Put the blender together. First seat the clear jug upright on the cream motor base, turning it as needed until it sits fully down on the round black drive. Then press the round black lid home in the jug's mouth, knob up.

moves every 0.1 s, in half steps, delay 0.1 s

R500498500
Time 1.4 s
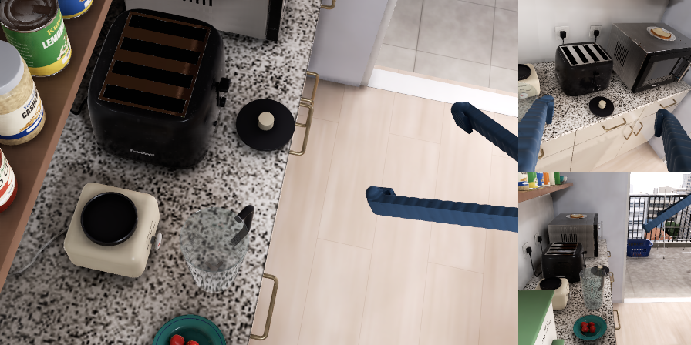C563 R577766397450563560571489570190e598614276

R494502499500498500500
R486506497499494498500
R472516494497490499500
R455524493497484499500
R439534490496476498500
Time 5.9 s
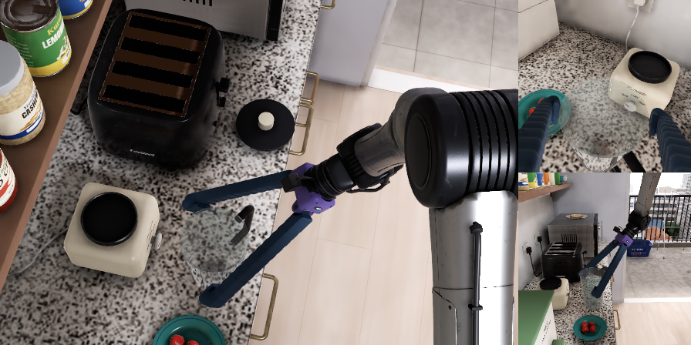C563 R486837377433573486479500598172e561663345

hold
R500498500
R500498500500500500460
R500498500500500500460
R500498500500500500460
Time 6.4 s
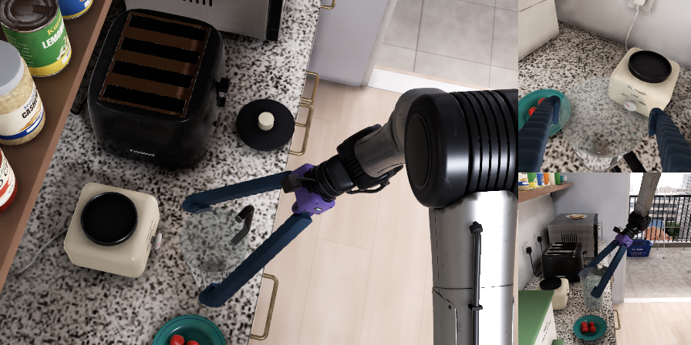C563 R486837377433573486480500598158e561663345

R502498499500500500460
R500498500500500500490
R500498500500500500490
R500496500500500500490
R500490500501500502490
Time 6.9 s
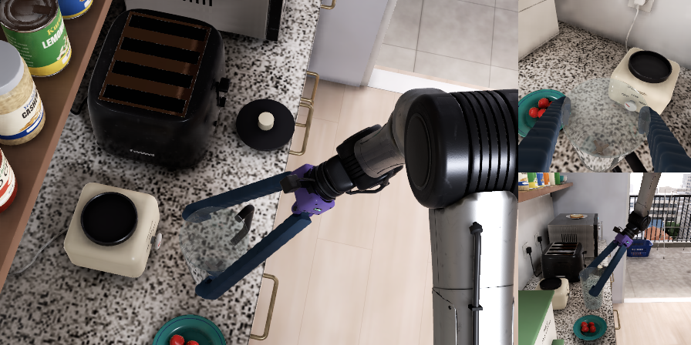C563 R486837377433573486480500598131e561663345

R498478501500502500500
R495458503500506500500
R485440507502512499500
R474422512502520499500
R465412516499526498500
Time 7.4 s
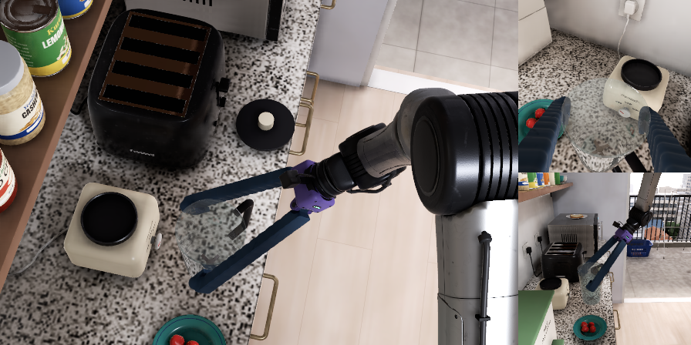C563 R484828379432572491487500599131e561657340

R455408519499530498500
R447412525500534500500
R439416527500536500500
R435422528500536500500
R428432532500538500500
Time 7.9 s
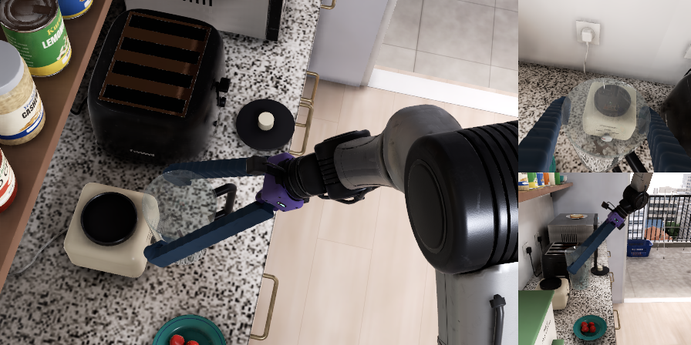C563 R469805385433573513519500598131e553637320

R423446535501538502500
R420464538501536502500
R418482539501534502500
R425500534500528500500
R435514528502522499500
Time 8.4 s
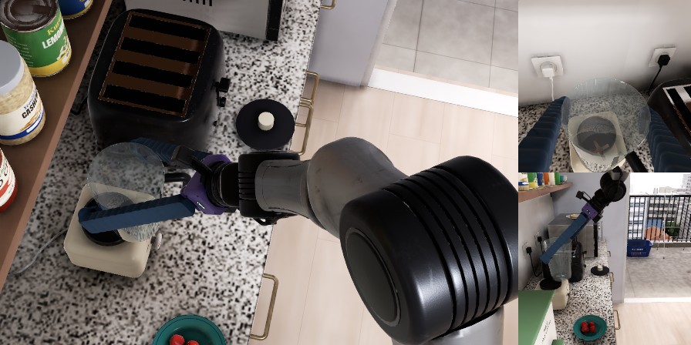C563 R447796395441573535551500586131e538630304

R450518523503514501500
R465518516501508502500
R480512510
R492506505
R497498502
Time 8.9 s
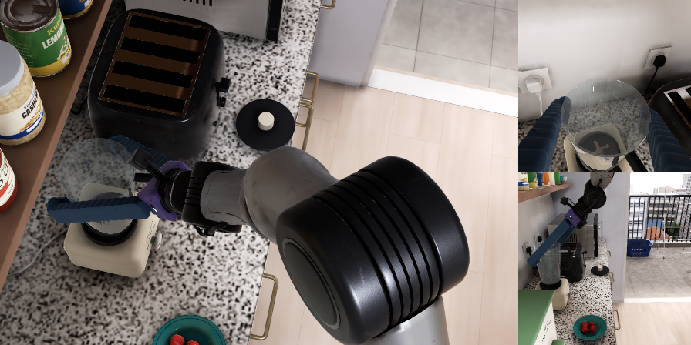C563 R436802400444572541559500581131e526635306

hold
hold
R502494499499500498500
hold
hold
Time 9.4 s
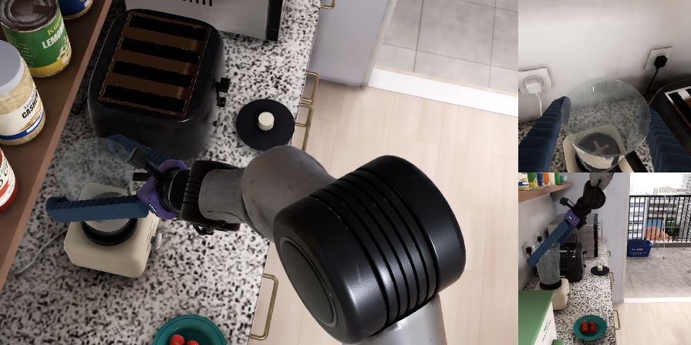C563 R436802401444572540559500581131e526635306

hold
hold
R504496495
hold
R503494498
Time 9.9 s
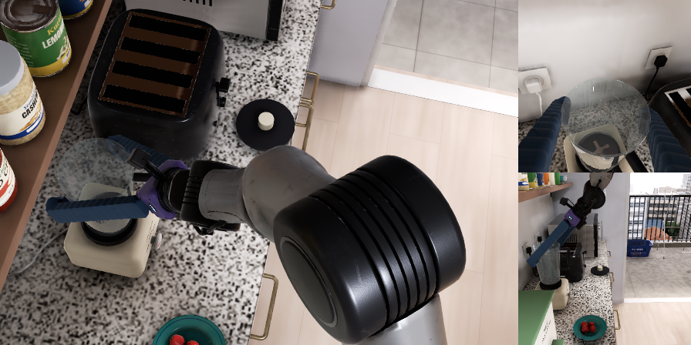C563 R436802400444573540559500581131e526635306

hold
hold
hold
R501496497
R499502498
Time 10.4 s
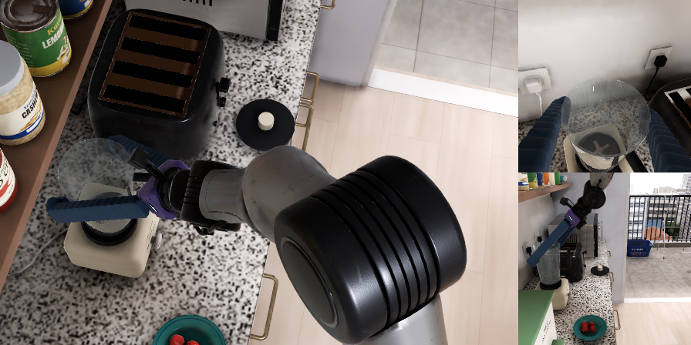C563 R436802400444573540559500581131e526635306

R497504499
R499506498
R502506496
R503506498
R502506499
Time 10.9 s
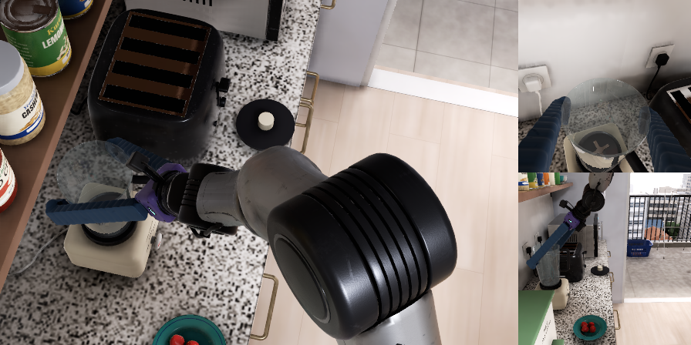C563 R435804400444572540559500581131e525637308

R502506499
R502506496
R503506498
R502506499
R502506499
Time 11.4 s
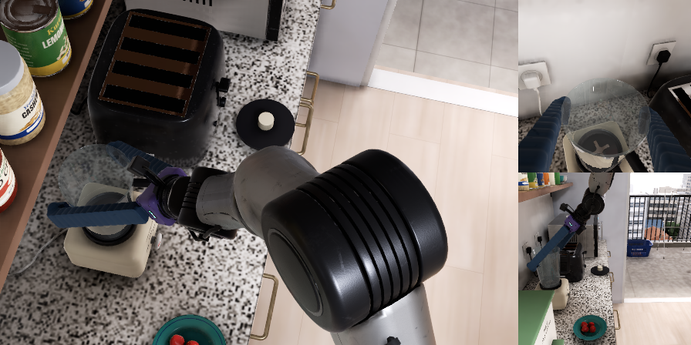C563 R435807400444572540559500581131e524639309

R503506498
R503510498
R502496499
hold
hold
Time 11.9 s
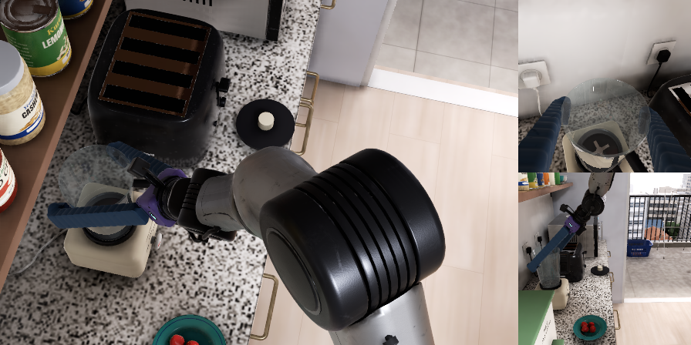C563 R435808400444572540559500581131e523639310

hold
hold
hold
R502498499500500500539
hold
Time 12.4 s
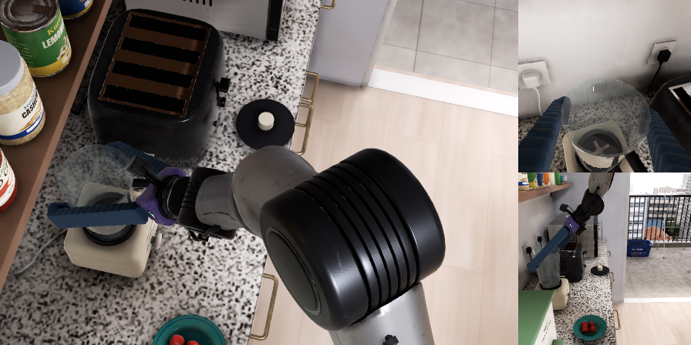C563 R435808400444572540559500581131e523639310

hold
hold
R505496497499500498510
R513494494
R525488487
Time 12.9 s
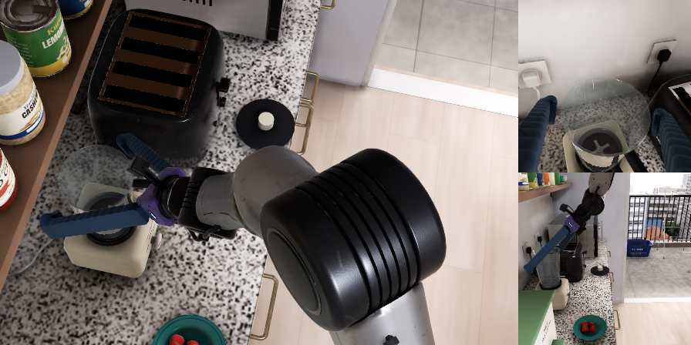C563 R436808400444573540559500581180e523639310

R536478475
R549470461
R565464453500500500500
R580468458500500500497
R593488478499496498500
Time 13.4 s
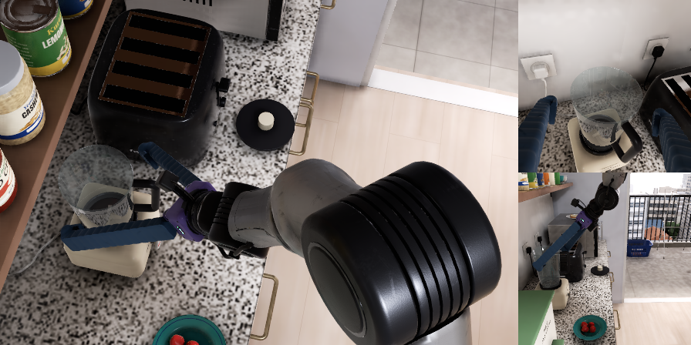C563 R447802392444572541559500581180e531631303

R598508501499494498486
R598522520499492498500
R598526530499492498486
R594526539499494498500
R588526548499496498486
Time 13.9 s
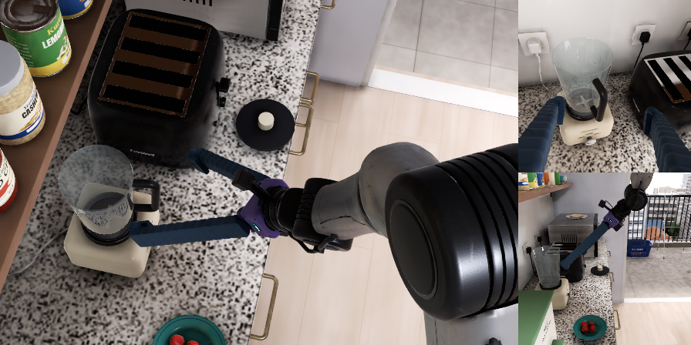C563 R475805394442572538554499584150e547630309

R584528553499498498500
R581528560500498500487
R577530567500498500500
R570530572500500500486
R565528575503500501500
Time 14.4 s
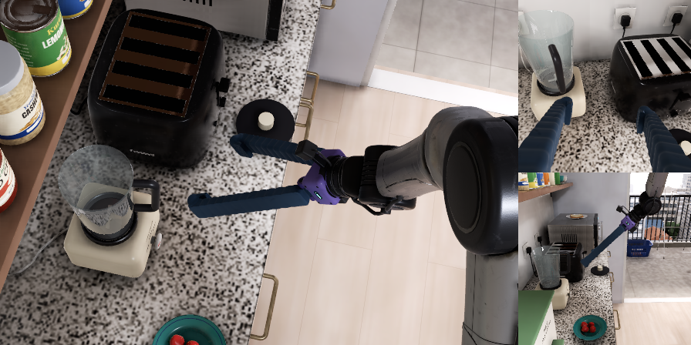C563 R497814410440572535551501586119e563640324

R561528577503500501487
R563530579503502501500
R558528579504502502489
R555528579
R557532582504502502497
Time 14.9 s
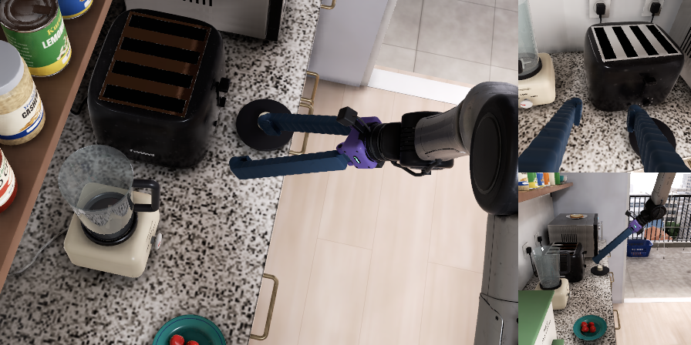C563 R513822429438571534550501587088e576654338

R555534581
R552534581504504502500
R548538581
R542546580506502501500
R527552571506502501500
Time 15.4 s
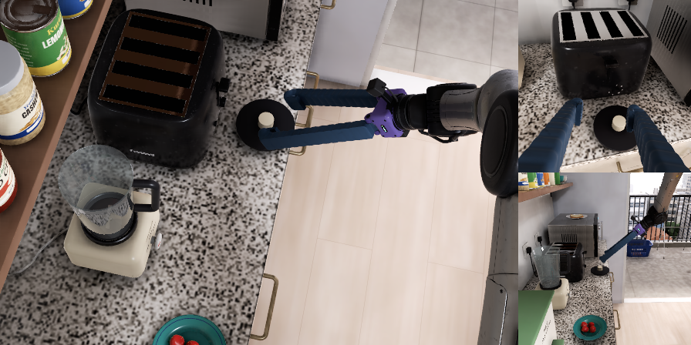C563 R529833454437569534549502587085e586672351

R508554557506504501500
R489548535
R479536516
R482522505
R488512500
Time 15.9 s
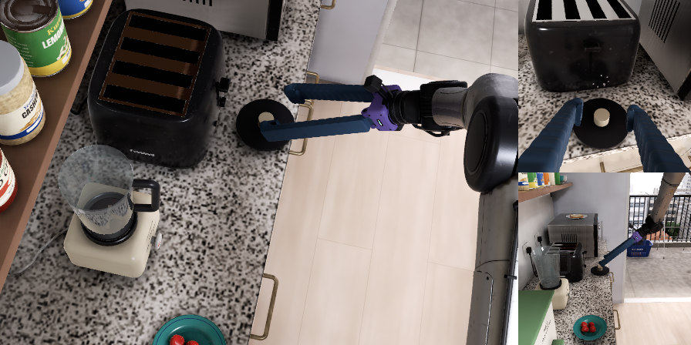C563 R528847464436568536550501587085e588689360

R493504500
hold
hold
R502498499
hold
hold
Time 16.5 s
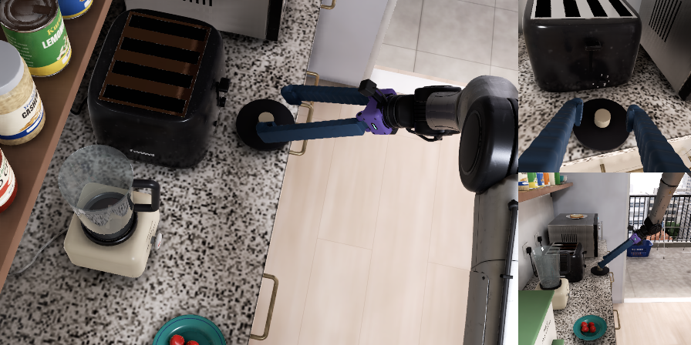C563 R527848465437568537551500586085e586690360

R499498498
R498498501
R498498501
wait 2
R498504501500500500497
R493510504500500500490
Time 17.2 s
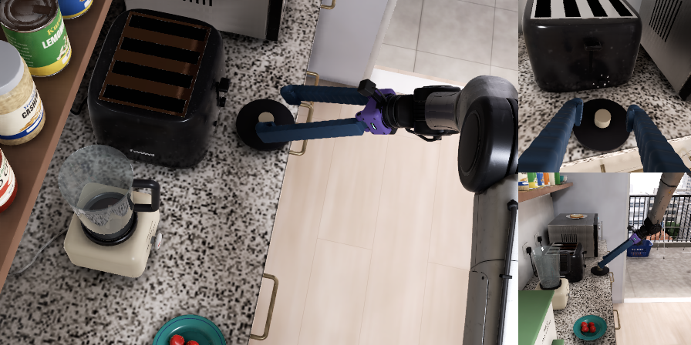C563 R527848465437568537550500586085e586690360

R488518508
R485522510500500500493
R485524510
R484524508500500500497
R487518509
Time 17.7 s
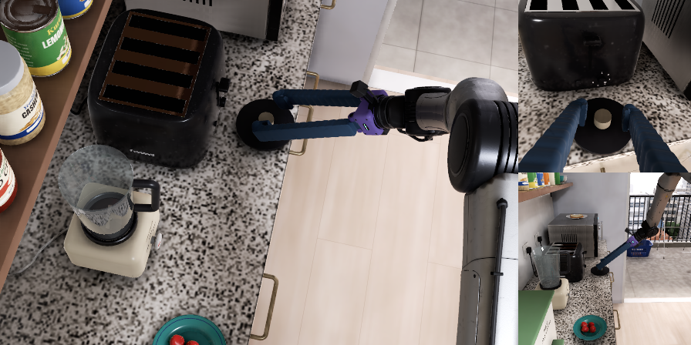C563 R524854467437568536550500587068e584696363

R492512505
hold
hold
R500496500
R500498500500502500460
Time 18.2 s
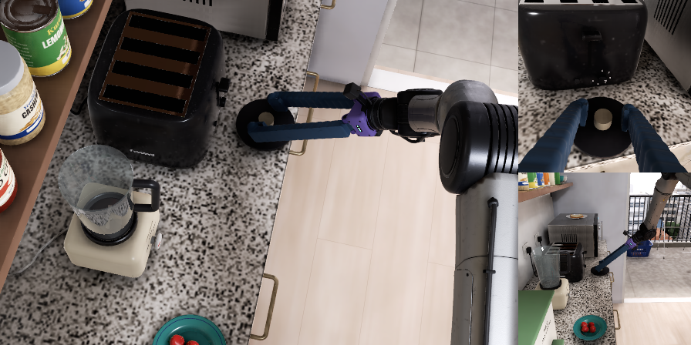C563 R522857468437568536550500587065e583699364

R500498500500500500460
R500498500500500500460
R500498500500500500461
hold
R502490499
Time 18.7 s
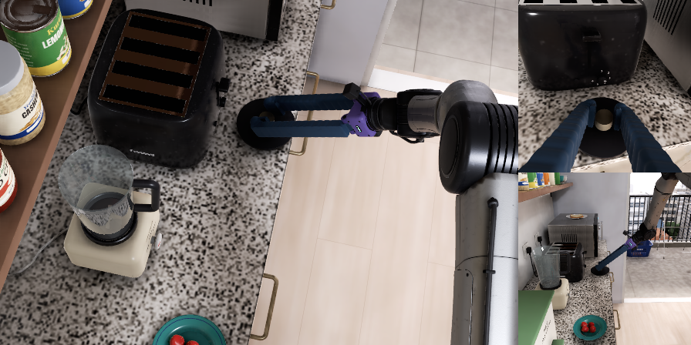C563 R522857468437568537550500586034e583699364

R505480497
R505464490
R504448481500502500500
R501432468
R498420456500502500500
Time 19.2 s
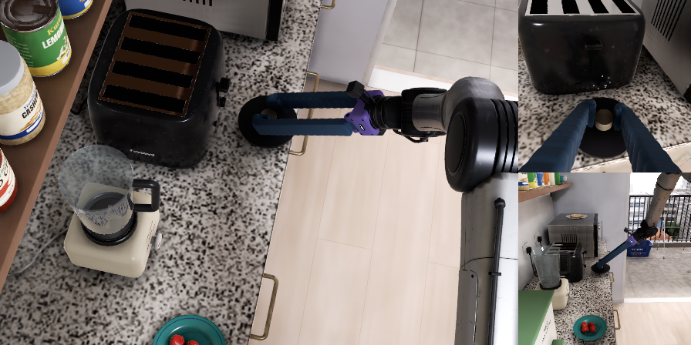C563 R522850466437568538551500586035e583692361

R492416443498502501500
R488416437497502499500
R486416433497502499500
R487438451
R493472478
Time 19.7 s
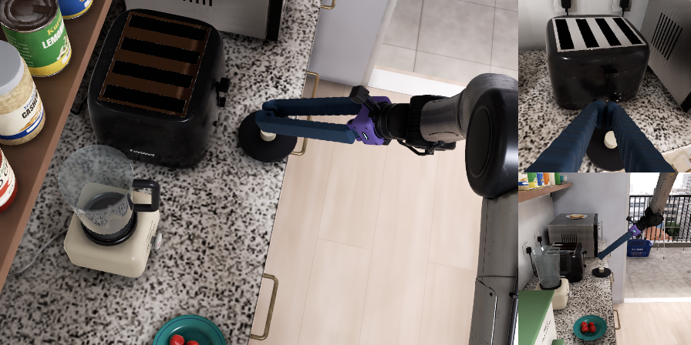C563 R520828451439568542556498583000e580666348

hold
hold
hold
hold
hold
